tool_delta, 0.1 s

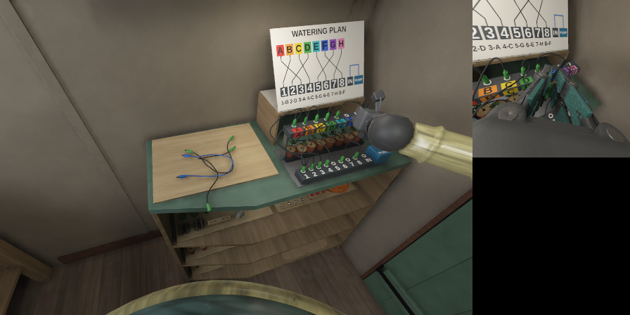R 410 387 595, 25 38 89, 95 10 -30, 10. Base. Camera 1520, 0 70 72, 100 0 0

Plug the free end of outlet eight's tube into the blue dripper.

R525522540507516495490 B500500500
